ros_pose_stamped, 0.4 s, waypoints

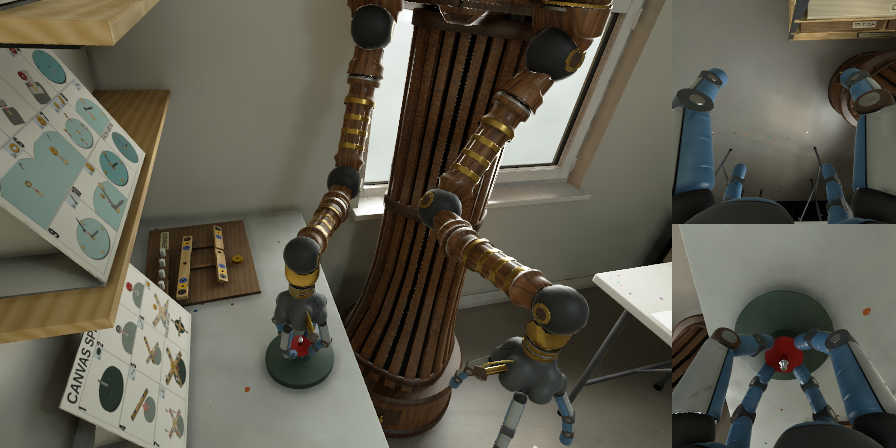R 655 -74 64, 0 0 -100, 6 -100 0, 47, tips 0 -33 178, 33 0 178, 0 33 178, -33 0 179. L 604 407 138, 0 0 -100, 0 -100 0, 195, tips 0 110 179, 110 0 179, 0 -110 179, -110 0 179. Base. Camera 1212 302 869, -74 -40 -55, -51 85 7
right_pose: {position: {x: 0.6550, y: -0.0741, z: 0.0637}, orientation: {x: -1.000, y: -0.030, z: 0.001, w: 0.001}}
right_gripper: {position: 0.0466}
right_thumb: {thumb_x: 0.0000, thumb_y: -0.0333, thumb_z: 0.1780}
right_index: {index_x: 0.0333, index_y: 0.0002, index_z: 0.1784}
right_middle: {middle_x: 0.0001, middle_y: 0.0329, middle_z: 0.1782}
right_ring: {ring_x: -0.0328, ring_y: -0.0003, ring_z: 0.1788}
left_pose: {position: {x: 0.6035, y: 0.4073, z: 0.1377}, orientation: {x: -1.000, y: 0.000, z: 0.001, w: 0.001}}
left_gripper: {position: 0.1954}
left_thumb: {thumb_x: 0.0000, thumb_y: 0.1097, thumb_z: 0.1789}
left_index: {index_x: 0.1098, index_y: 0.0000, index_z: 0.1788}
left_middle: {middle_x: 0.0000, middle_y: -0.1098, middle_z: 0.1788}
left_ring: {ring_x: -0.1098, ring_y: 0.0000, ring_z: 0.1788}
base: {forward: 0.0000, left: 0.0000, turn_left: 0.000}

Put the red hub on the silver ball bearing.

right_pose: {position: {x: 0.6546, y: -0.0736, z: 0.0640}, orientation: {x: -0.999, y: -0.043, z: 0.002, w: 0.001}}
right_gripper: {position: 0.0516}
right_thumb: {thumb_x: 0.0000, thumb_y: -0.0365, thumb_z: 0.1783}
right_index: {index_x: 0.0365, index_y: 0.0002, index_z: 0.1787}
right_middle: {middle_x: 0.0000, middle_y: 0.0360, middle_z: 0.1785}
right_ring: {ring_x: -0.0360, ring_y: -0.0004, ring_z: 0.1792}
left_pose: {position: {x: 0.6037, y: 0.4073, z: 0.1375}, orientation: {x: -1.000, y: 0.000, z: 0.001, w: 0.001}}
base: {forward: 0.0001, left: -0.0001, turn_left: 0.000}
